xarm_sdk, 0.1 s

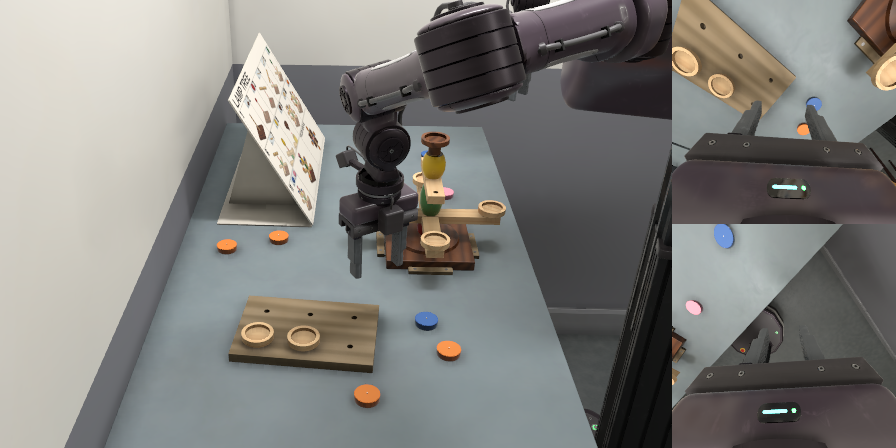R 215 -429 172, 0 0 -100, -42 -91 0, 43. L 370 254 123, 0 -1 -100, -71 -70 1, 63. Base. Camera 166 1192 764, 24 -83 -51, -96 -28 1
right.set_servo_cartesian([214.8, -429.4, 172.1, -179.8, 0.1, -24.9])
right.set_gripper_position(332)
left.set_servo_cartesian([369.8, 253.6, 123.2, 179.7, -0.3, -45.6])
left.set_gripper_position(488)
base.move(0.0, 0.0, 0.0)

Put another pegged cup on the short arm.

right.set_servo_cartesian([214.5, -429.0, 172.1, -179.9, 0.1, -24.9])
left.set_servo_cartesian([411.1, 297.0, 115.0, 179.9, -0.1, -43.2])
base.move(0.0, -0.1, 0.0)
